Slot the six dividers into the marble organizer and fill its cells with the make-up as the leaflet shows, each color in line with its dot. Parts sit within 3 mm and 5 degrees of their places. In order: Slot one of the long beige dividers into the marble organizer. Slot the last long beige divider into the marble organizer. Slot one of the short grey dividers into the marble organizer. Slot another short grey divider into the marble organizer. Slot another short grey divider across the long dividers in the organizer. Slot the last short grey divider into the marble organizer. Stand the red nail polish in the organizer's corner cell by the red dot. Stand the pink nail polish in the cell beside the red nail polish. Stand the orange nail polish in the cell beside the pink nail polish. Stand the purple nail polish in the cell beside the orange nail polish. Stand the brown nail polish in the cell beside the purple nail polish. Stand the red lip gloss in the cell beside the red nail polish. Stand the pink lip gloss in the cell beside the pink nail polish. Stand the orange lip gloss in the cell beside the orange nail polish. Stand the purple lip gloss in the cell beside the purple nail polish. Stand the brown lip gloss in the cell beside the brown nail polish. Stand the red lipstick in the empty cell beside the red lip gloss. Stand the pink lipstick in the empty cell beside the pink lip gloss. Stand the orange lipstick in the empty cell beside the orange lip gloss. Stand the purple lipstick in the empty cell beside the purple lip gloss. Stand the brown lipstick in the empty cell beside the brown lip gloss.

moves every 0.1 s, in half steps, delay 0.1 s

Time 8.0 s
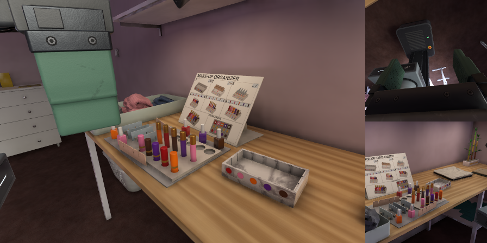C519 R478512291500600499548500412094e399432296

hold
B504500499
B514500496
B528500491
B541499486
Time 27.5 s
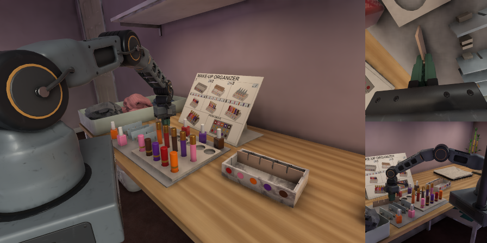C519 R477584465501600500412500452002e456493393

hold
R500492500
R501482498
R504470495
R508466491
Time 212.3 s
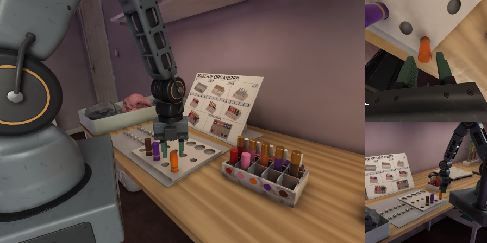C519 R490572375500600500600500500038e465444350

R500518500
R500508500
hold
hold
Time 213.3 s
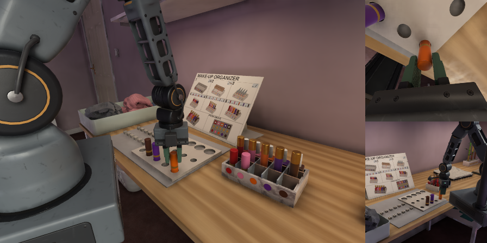C519 R490576375500600500600500500023e468446353

hold
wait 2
R500490500
R500480500
R505466497
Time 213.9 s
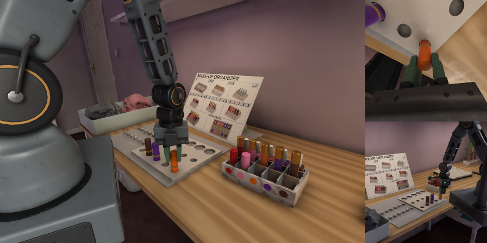C519 R490574375500600500600500500023e468446352

R517458495
R536452491
R557450484
R577450478
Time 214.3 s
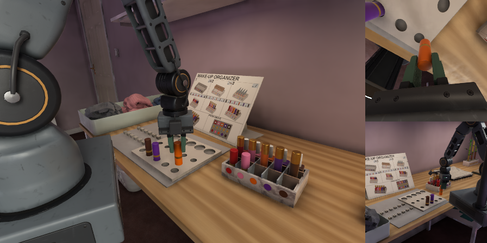C519 R496565374500600500600500500023e464442346

R590450475
R597452473
R599454472
R601456471
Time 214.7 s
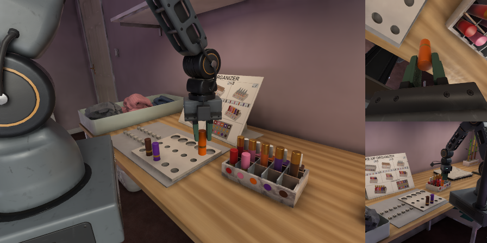C519 R515555368500600500600500500023e467440339

R601456471
R597460473
R593466475
R579474479
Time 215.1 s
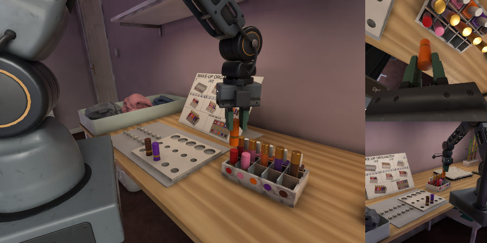C519 R536546362500600500600500500023e473443336

R564482482
R547492487
R532502490
R517508495
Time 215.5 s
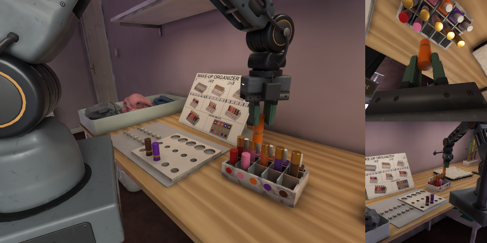C519 R548543358500600500600500500023e480446335

R506510499
hold
hold
hold
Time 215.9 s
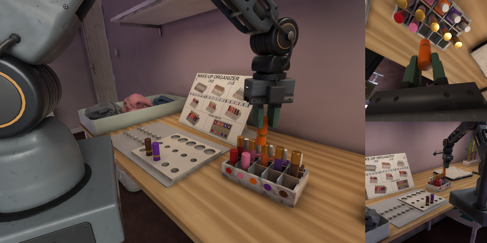C519 R550545358500600500600500500023e482448335

R500512500
R498526499
R498546499
R500560500
R500572500
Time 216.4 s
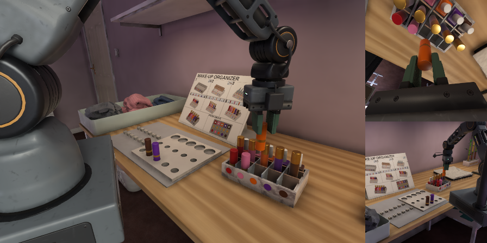C519 R549550358500600500600500500023e484450336

R500574500
R500572500
R500564500
R500548500
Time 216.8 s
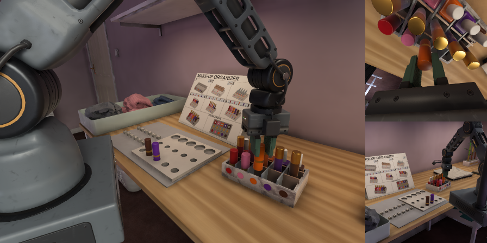C519 R549565358500600500600500500023e491457338

R500532500
R500518500
R500512500
R500506500
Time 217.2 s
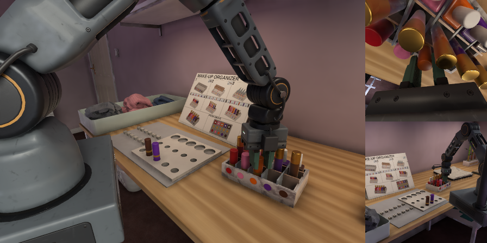C519 R549573358500600500600500500023e494461339

hold
hold
R500502500500500500515
hold
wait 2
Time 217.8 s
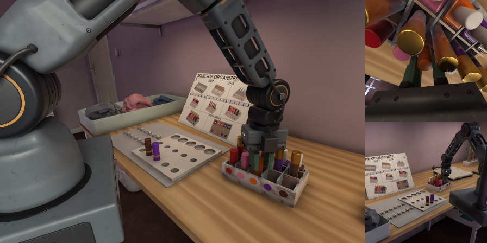C519 R549574358500600500600500500026e494461339

hold
hold
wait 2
R500490500
R500478500
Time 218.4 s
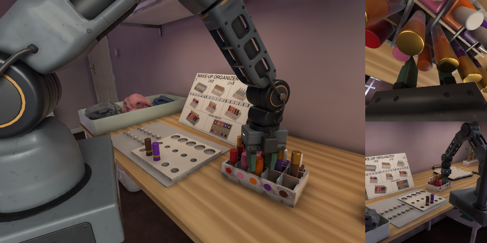C519 R549574358500600500600500500038e494461339

R500462500
R498450499
R493438502
R484432507
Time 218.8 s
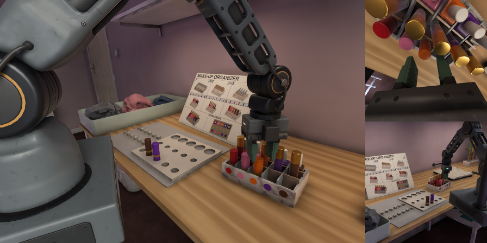C519 R549565358501600500600499500038e491457338

R466438516
R447450524
R425466535
R411478544
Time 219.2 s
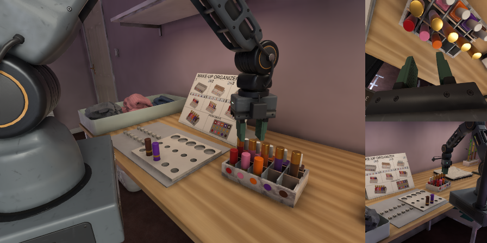C519 R541553362501600500600499500038e482449337

R404492546
R401502546
R401510546
R401514546
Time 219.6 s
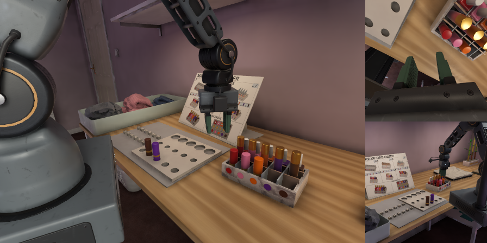C519 R520552372501600500600499500038e470442339

R401516546
R403516547
R403518547
R404520546
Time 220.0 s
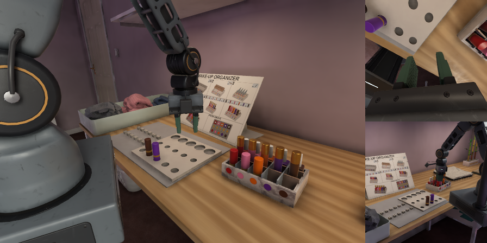C519 R499555382501600500600499500038e461439343

R408524544
R416528540
R430530533
R446530526
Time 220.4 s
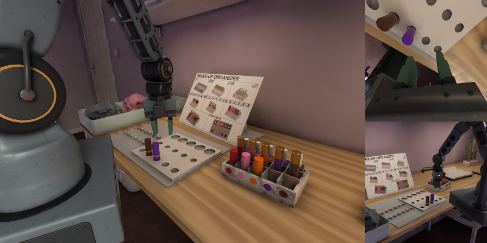C519 R481560391501600500600499500038e455440349

R465530518
R481528511
R491522505
R496514502
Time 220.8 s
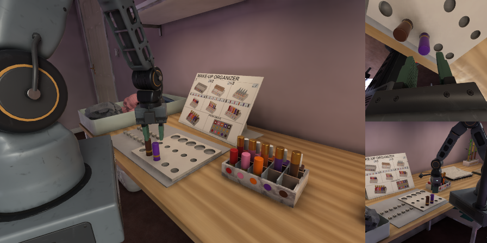C519 R474565394501600500600499500038e454442355

R500508500
hold
hold
hold
R500510500
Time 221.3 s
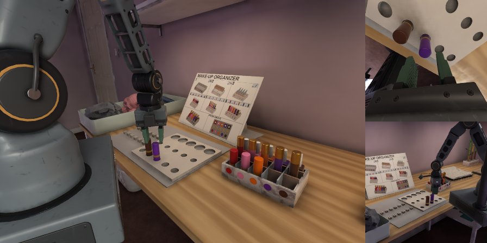C519 R474567394501600500600499500038e455443356

R500520500
R500530500
R500534500
R500528500
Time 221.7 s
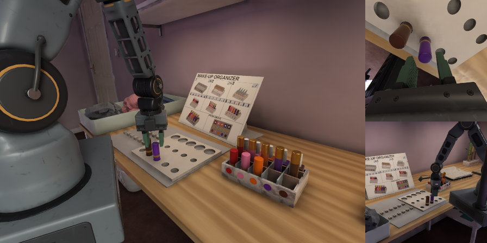C519 R474572394500600500600500500038e456445359

R500518500
R500508500
hold
hold
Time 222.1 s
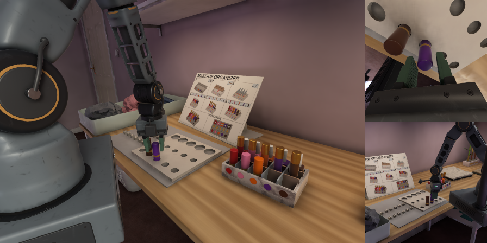C519 R474576394500600500600500500038e458448362

hold
R500500500500500500462
hold
hold
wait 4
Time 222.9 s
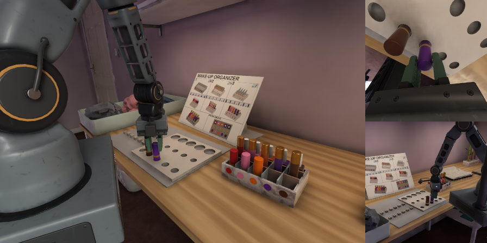C519 R474576394500600500600500500023e457448363

hold
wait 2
R500492500
R501480498
R505468497
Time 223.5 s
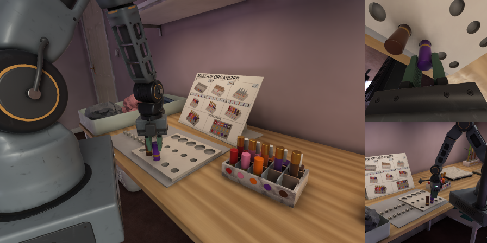C519 R474575394500600500600500500023e457448362

R513460493
R531458484
R551460475
R570460464
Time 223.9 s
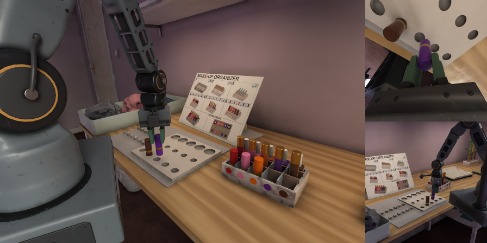C519 R478566392500600500600500500023e456443355

R582460459
R591460455
R592462453
R595464453
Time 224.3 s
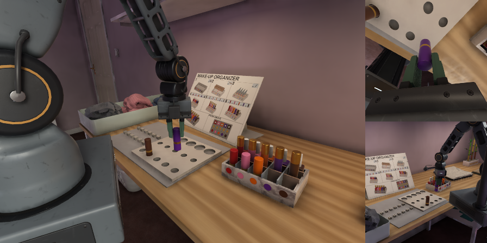C519 R496558383500600501600500500023e460440346

R595466453
R595466453
R596466451
R596466451
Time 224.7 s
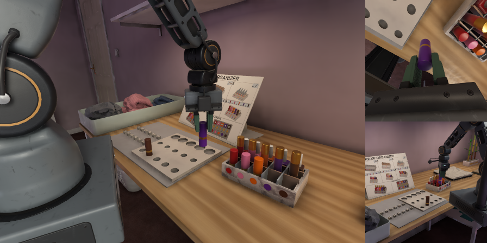C519 R516550373500600500600500500023e465440340

R596468451
R596470451
R595472453
R591476455
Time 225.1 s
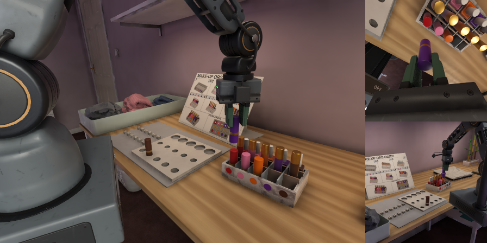C519 R536544362500600500600500500023e472442336

R582484459
R569494466
R554502472
R536510481
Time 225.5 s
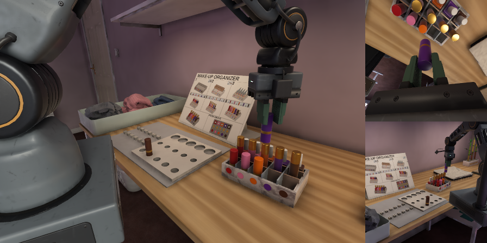C519 R552541354500600500600500500023e481447333

R522516489
R511516496
R504512498
hold
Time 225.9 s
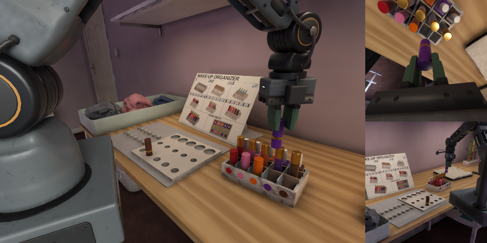C519 R556544352500600500600500500023e485450333

hold
hold
R500512500
R500526500
R500546500
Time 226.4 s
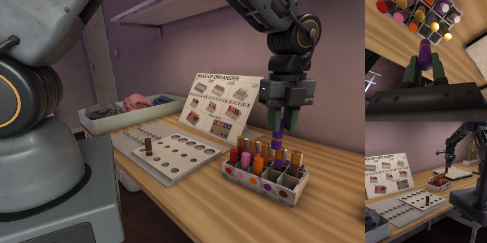C519 R556545351500600500600500500023e486450333

R498560499
R498572499
R500576500
R499572502
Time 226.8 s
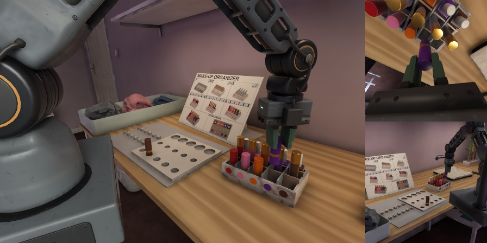C519 R556557351500600500600500500023e491455334

R499564502
R500548500
R501532498
R500520500
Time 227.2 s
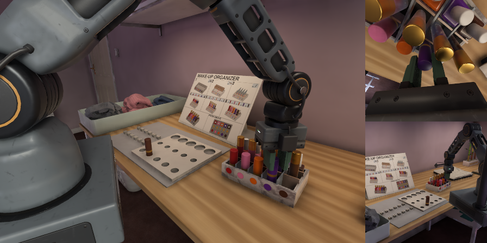C519 R556570351500600500600500500023e496462336

R500512500
hold
hold
R500500500500500500515
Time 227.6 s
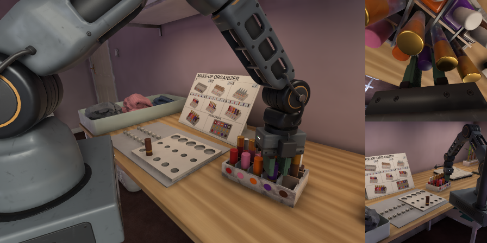C519 R556574351500600500600500500023e497464336

hold
hold
hold
hold
hold
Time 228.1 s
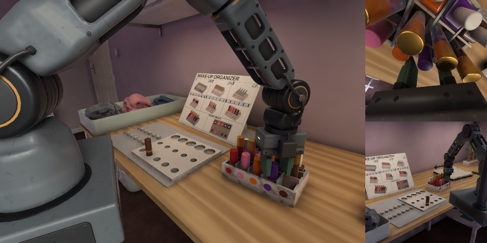C519 R556574351500600500600500500038e497464336

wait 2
R500492500
R500482500
R498464499
R498450499
R495438503
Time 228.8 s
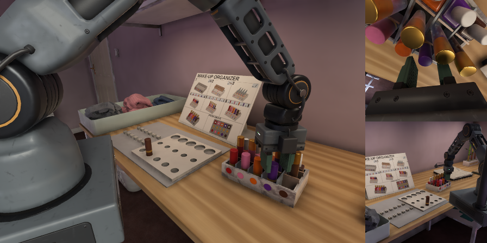C519 R556570351500600500600500500038e496461335

R485432509
R469436519
R452448528
R433464538
